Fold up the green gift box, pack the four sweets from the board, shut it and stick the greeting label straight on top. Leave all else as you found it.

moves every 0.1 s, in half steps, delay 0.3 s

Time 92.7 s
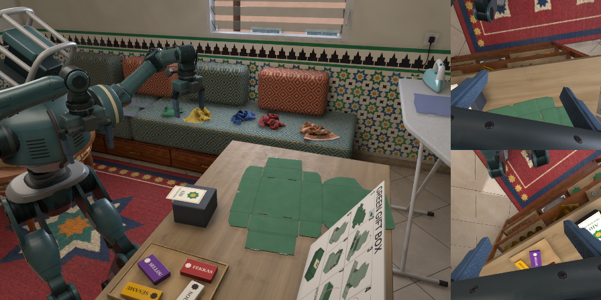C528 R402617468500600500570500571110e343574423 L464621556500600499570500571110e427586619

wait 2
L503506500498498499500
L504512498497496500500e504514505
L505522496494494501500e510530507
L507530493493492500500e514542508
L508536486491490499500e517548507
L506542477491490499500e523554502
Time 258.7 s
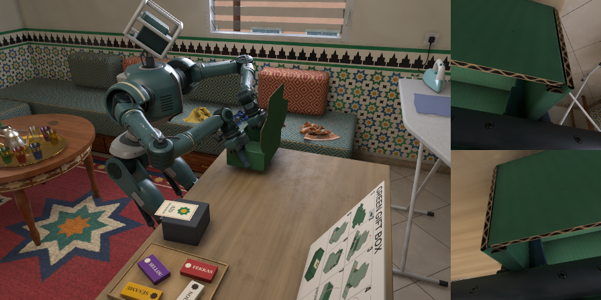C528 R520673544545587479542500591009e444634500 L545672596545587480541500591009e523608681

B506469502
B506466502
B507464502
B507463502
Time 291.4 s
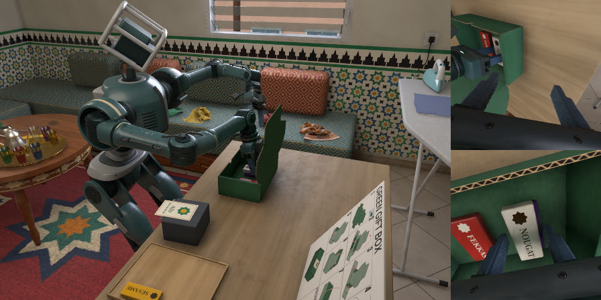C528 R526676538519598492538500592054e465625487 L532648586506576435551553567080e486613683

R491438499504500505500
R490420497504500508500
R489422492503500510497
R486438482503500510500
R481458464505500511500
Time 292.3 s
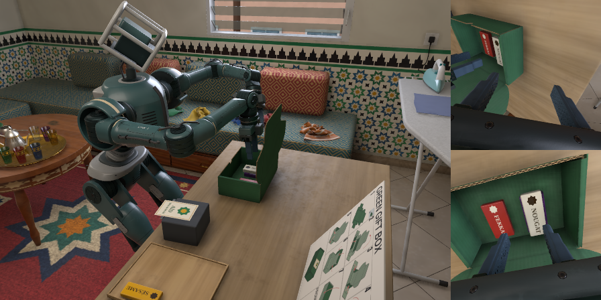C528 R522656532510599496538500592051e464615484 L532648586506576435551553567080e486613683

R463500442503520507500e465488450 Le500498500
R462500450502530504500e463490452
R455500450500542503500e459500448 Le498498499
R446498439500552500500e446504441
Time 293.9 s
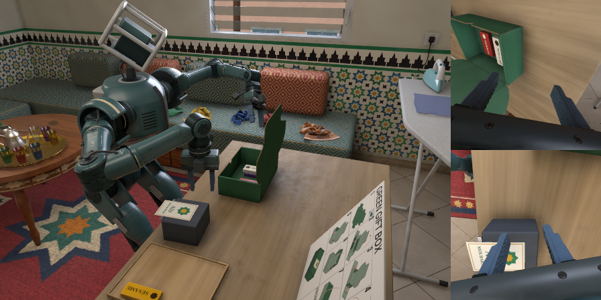C528 R477655474500600500599500489051e413616442 L532648586506576435551553567080e486613683

R461498410499560502500
R462498409500562500500
R464500410500562500500
R464500410500562500500
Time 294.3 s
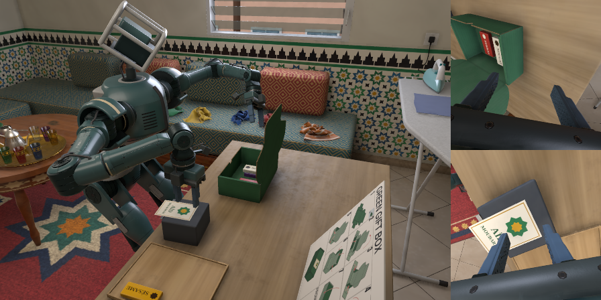C528 R467655456500600500584500446051e397616439 L532648586506576435551553567080e486613683

R464500410500560500500
R462500409500562500500
R462500409499562502500
R463498412499560502500
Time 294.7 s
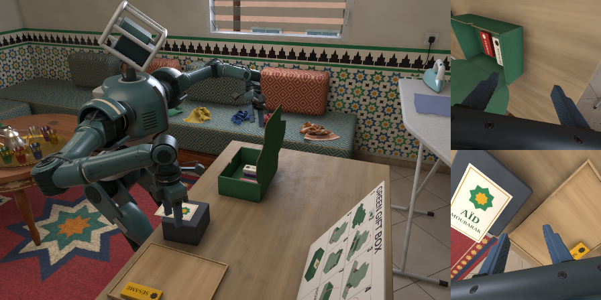C528 R459654437500600501552501415051e387616439 L532648586506576435551553567080e486613683

R464498410498560499500
R463500412498560499500
R465500418499556502500
R471500430499550502500e506492499 Le498500499
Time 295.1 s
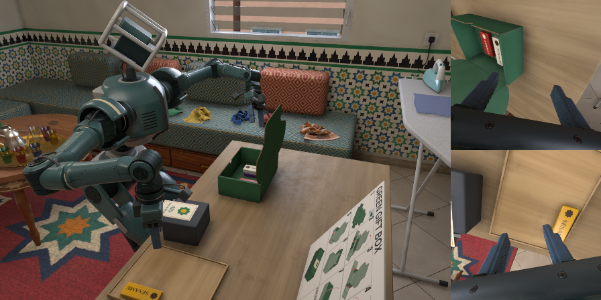C528 R451654418500600501510501401051e382616440 L532648586506576435551553567080e486613683

R480500446498538499500
R487498463498524499500
R493500483500512500500
hold
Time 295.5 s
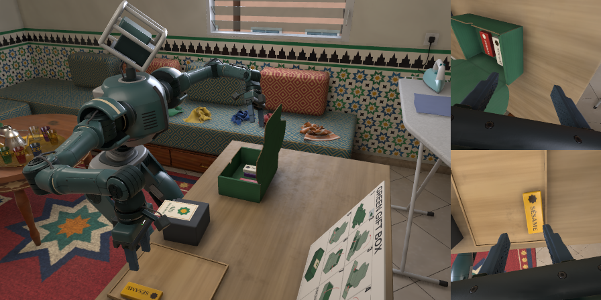C528 R444654402500600500471500404051e382615440 L532648586506576435551553567080e486613683

R500500500
hold
R500504500
R499522502
R498546503500498500500
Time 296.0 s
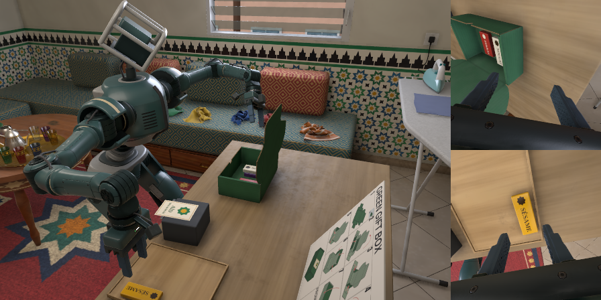C528 R443654399500600500463500407051e382615440 L532648586506576435551553567080e486613683

R498566503500496500500
R498574503500496500500
R499570502
R499560502
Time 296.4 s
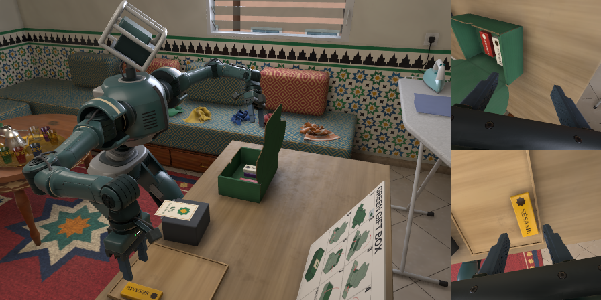C528 R443659399500600500464500407051e381616440 L532648586506576435551553567080e486613683

R500550500
R500540500
R500524500
hold
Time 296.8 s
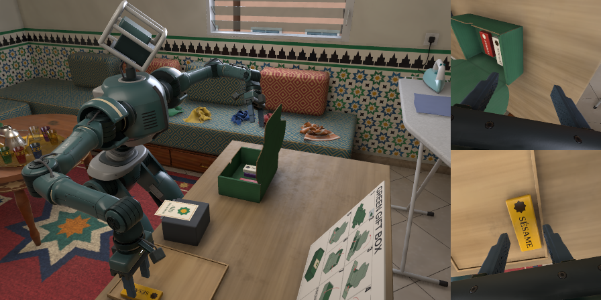C528 R442673399500600500465500406051e380618440 L532647586506576435551553567080e486613683

hold
R500498500500500500497
hold
R500500500500500500497
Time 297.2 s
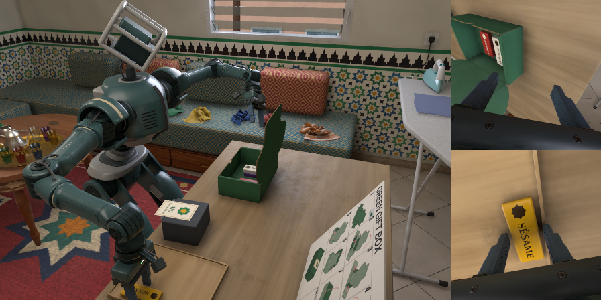C528 R442679399500600500465500406051e380619440 L532648586506576435551553567080e486613683

R500500500500500500497
R500500500500500500497
R500500500500500500497
R500500500500500500497
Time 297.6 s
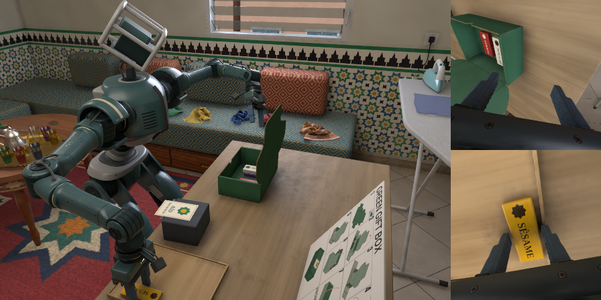C528 R442679399500600500465500406045e380619440 L532648586506576435551553567080e486613683

R500500500500500500497
R500500500500500500497
hold
R500500500500500500497
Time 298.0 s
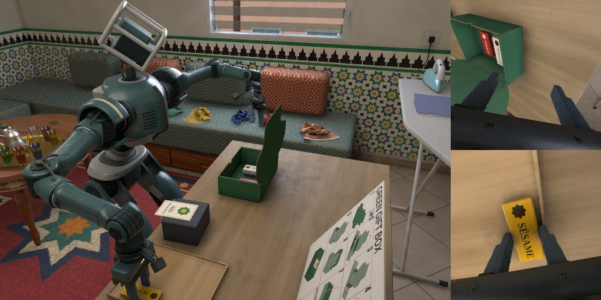C528 R442679399500600500465500406040e380619440 L532648586506576435551553567080e486613683

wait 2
R500470500
R502442501499498502500
R504426508499492502500
R507432517500486500500
R511448525500482500500
R514464535500476500500
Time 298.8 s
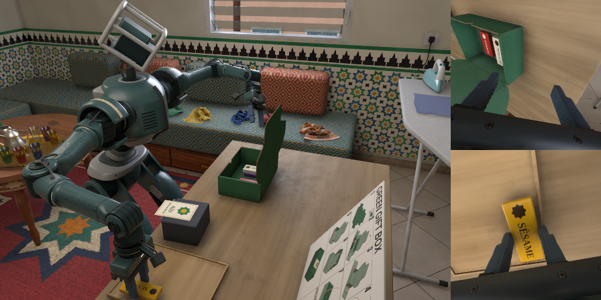C528 R442673399500600500466500406039e380618440 L532647586506576435551553567080e486613683

R521478547500468500500
R524488556500460500500
R529492570500450500500
R533492581500442500500
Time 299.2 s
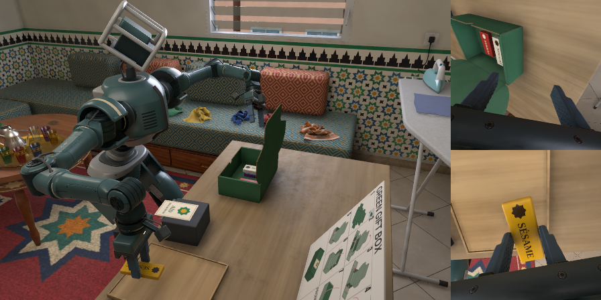C528 R445661405500600500478500402039e379616440 L532648586506576435551553567080e486613683

R536492587502438501500
R536492587502438501500
R536494587500440500500e522494496 Le498500499
R535492589500440500500
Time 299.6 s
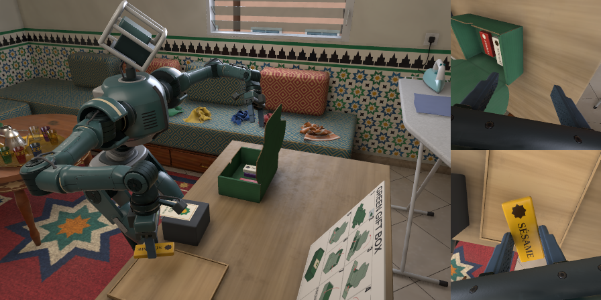C528 R451659419500600499514499401039e380616440 L532648586506576435551553567080e486613683

R537492588500438500500
R537492588502438501500
R536492587502438501500
R537492588501438498500
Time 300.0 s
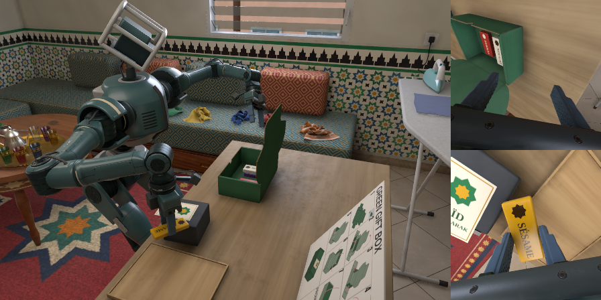C528 R458658437500600499555499417039e384616440 L532647586506576435551553567080e486613683

R537492586501440498500
R540494585500438500500e565494502
R545494582500440500500e573494505
R550494581500438500500e579496513
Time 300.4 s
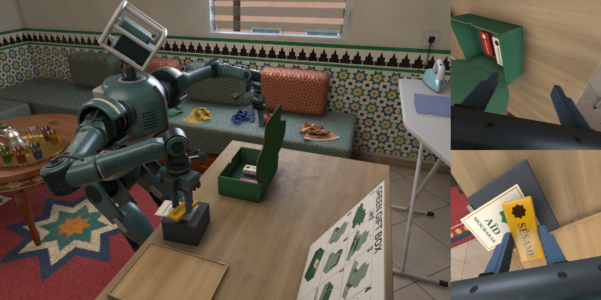C528 R466656456500600499586500449039e394616439 L532648586506576435551553567080e486613683

R555496574502438501500e584500516
R560498570500440500500e583498525
R564500568500440500500e584496531
R566498570500440500500
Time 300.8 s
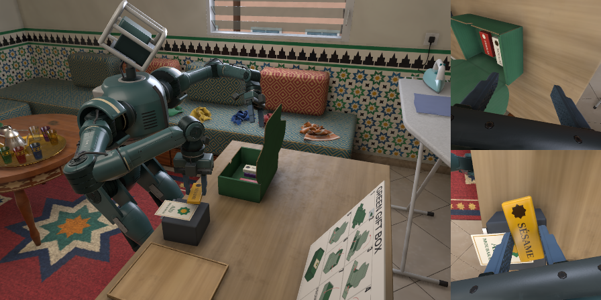C528 R475655473500600499600500492039e409616441 L532648586506576435551553567080e486613683

R566496570501438498500
R567498568501438498500
R567498568500438500500
R565498567500440500500
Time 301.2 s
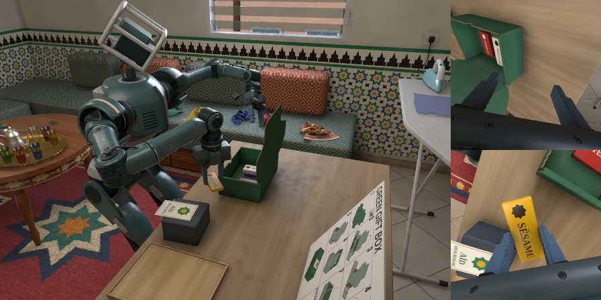C528 R488654488500600500593500536039e427615447 L532648586506576435551553567080e486614683

R559498562500444500500
R554502556501450498500
R548508549501458498500
R542518540500470497500
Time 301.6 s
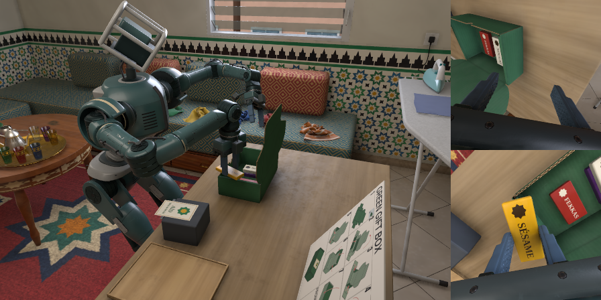C528 R502654502500600500568500573039e444614458 L532648586506576435551553567080e486614683

R537536534498480499500
R532552531500488500500
R525564523
R517568514
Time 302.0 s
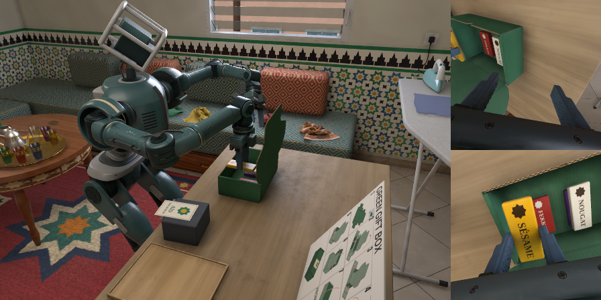C528 R513656513500600500543500590039e454614468 L532648586506576435551553567080e486614683

R507564507
R503554502
R500532500
R500512500500500500514
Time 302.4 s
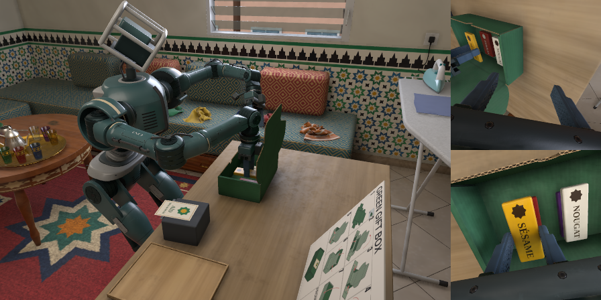C528 R518666517500600500538500593039e458620474 L532648586506576435551553567080e486614683

hold
hold
hold
R500500500
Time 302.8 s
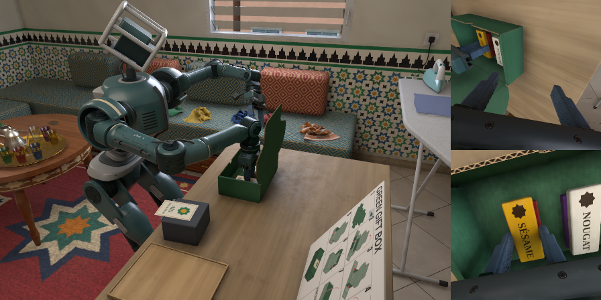C528 R518676518500600500538500593040e458623474 L532648586506576435551553567080e486614683

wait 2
R496470499497500493500 L504498495
R493438500495500489500 L505496489501500498500
R491418496494500484500 L509492484504500495500
R489420492494500484526 L512490479505500494500
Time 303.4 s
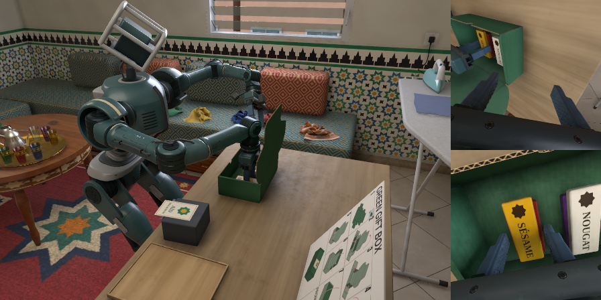C528 R518676518500600500538500593053e458623474 L532648586506576435551553567080e486614683

R484434478496500485500 L516488474506500495500
R479448465501500486500 L515486472506502495500
R470464439504498484500 L518484468506502492500
R461470418507496480500 L520482465507502490500
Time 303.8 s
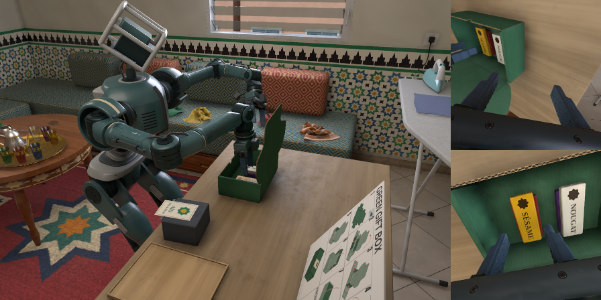C528 R517661517511599496538499593057e455616470 L534646583508577437553551568080e489613680

R454472400508496479500 L522482462507500490500e531476461
R453470397511496478500 L522482462507500490500
R463474414510494480500 L522482466507500490500
R478478438507492483500 L521484468507502493500
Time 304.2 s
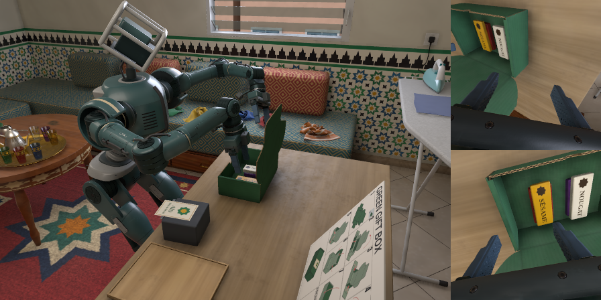C528 R510652506523597499536493593079e443614457 L537643576512579440556544570080e495610674

R499476460506490485500 L518486471507502493500
R515474476506488485500 L516488474505500494500
R533470492507484483500 L512490479505500494500
R546466504508480481500 L510492483504500495500
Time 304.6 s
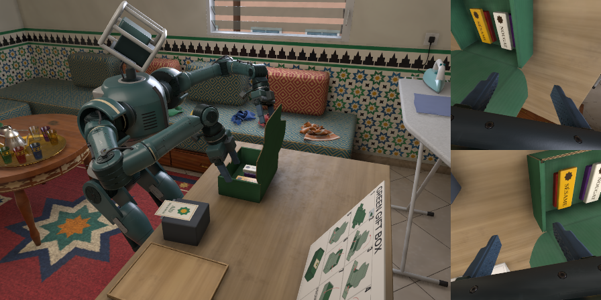C528 R503647488537593507530481594079e422616445 L542639569516582445559537572080e500606666

R546470511507482483500 L509494484502500497500
R539476511506486485500 L507494490502500497500
R523486506504492491500 L504496495
hold
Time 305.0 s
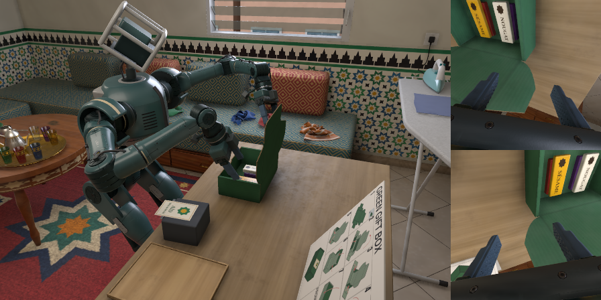C528 R509640485547587516516473595079e420617444 L544637564519583447561532573080e503604661

hold
R500500500
R504500498500498500500 L504500498499502502500
R523500492503492500500 L521500488496508502500
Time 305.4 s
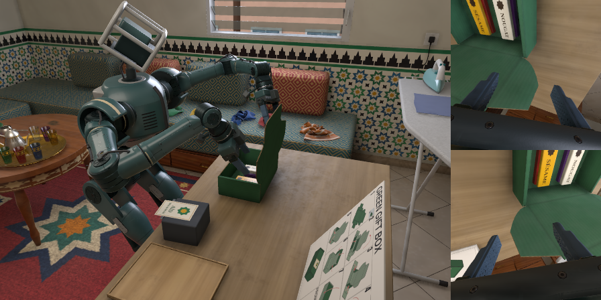C528 R514637487552583522508469595079e422617445 L545636562521583448561530573080e504603659

R543498484507484500500 L539500476493514503500
R549500486508484499500 L544500470492516504500
R542500496507488497500 L534498470494514505500
R533498516504492498500 L511496464496510502500
R524496532503496500500 L495498459497504500500
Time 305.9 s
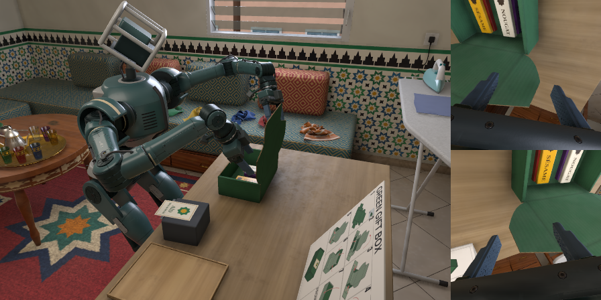C528 R518637485550582527502467594079e425618446 L549636560517582445565533569080e506604656

R514498532503502500500 L487500466497496500500
R505498524503510500500 L486500478499490502497e500488493
R498500516502520501500e497488498 L487498491500480503500
R491500509502530504492e492484494 L487498501502472504500
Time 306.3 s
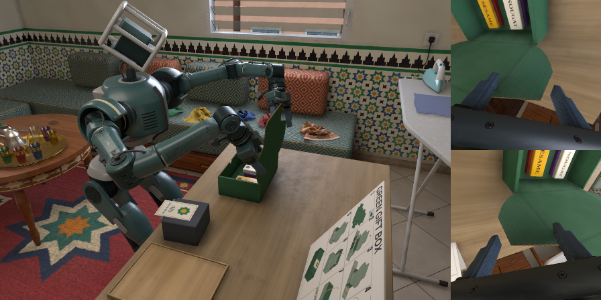C528 R526637487549581534496464593079e431618449 L553636552510580441569537563080e509606648

R488500506501534506500e494488495 L488498506502466504494
R486500505503536507500 L488500506501464506500
R488498506504536505500 L486500505501464506500
R486500505503536507492 L486502505503464507492
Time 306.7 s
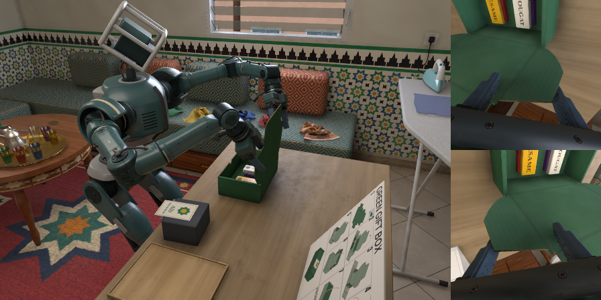C528 R526636491552581528508462592076e431617449 L550636550517581443559538571078e509603648

R485502507500536510500 L484502506505464506500
R485504514496534512491 L479504502511468505491
R482508522493524517500 L471508499520478507500
R478510531488510523491 L466508495527488507491
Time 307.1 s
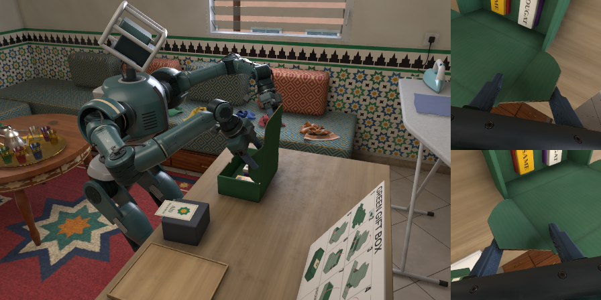C528 R523637492554583516533462586064e431615449 L548636551527582450537539585064e508599649

R478510531483496527500 L465510494530502507500
R482508532480486525491 L467508491529514504491
R487506528478480521500 L473508490529520501500
R491506526477478518491 L478506489527522497491e500476456
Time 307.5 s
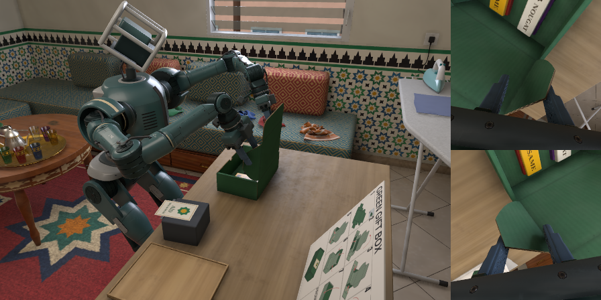C528 R519638496545589502552471581047e436611452 L542637551531589467520528594047e508594643

R495504521481480513500 L484504491522520496500e500480463
R497504515486484509491 L487502493516516494491
R496502499 L496502502510508497500
R494500491499496502491 L501502508503504500491
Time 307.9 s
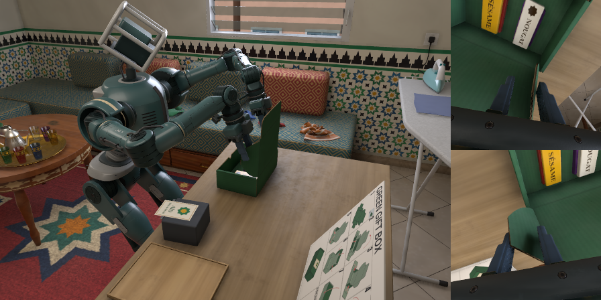C528 R516640501532595492545492589031e443607458 L536639550528595483531508595030e509590634

R497500490500498500500 L504500508
R498500496500500500494 L502500504499500502497
L500500500
R501502498499500502495 L500502500500500500496
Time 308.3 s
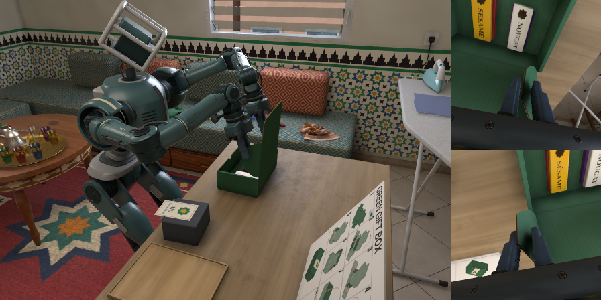C528 R515640502529595489538500592016e445605460 L535639550529595488538500592013e509589631

R501502498
R501502498499502502497 L498502499500500500497
R500502500500502500500
hold
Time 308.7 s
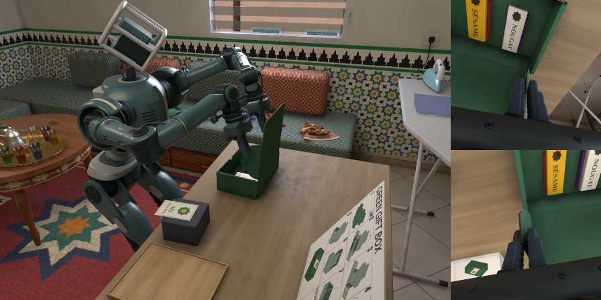C528 R515640501529595489537500593003e444605459 L536639550529595488538500593004e509589632

R493508503497500493500 L492508501497502493500
R486516505493500485500 L485516504493502485500
R480526508489500477500 L478524506491502479500
R477534508489500475500 L474530509490502476500
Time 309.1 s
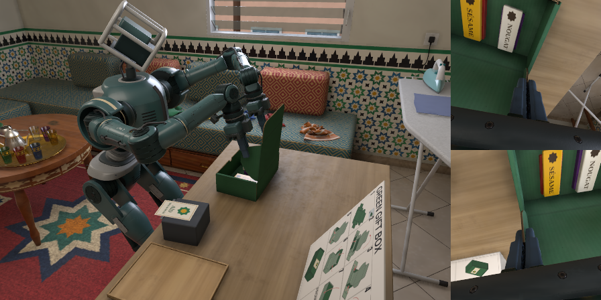C528 R515640501529595488538500592002e444605460 L536639551529595488538500593002e509589632

R475542507490500473500 L473536510490502473500
R476548505491500474500 L474540509491502474500
R479554505490502476500 L476544505493502475500e502510504
R482558504492502477500 L479546505493502475500e504512498
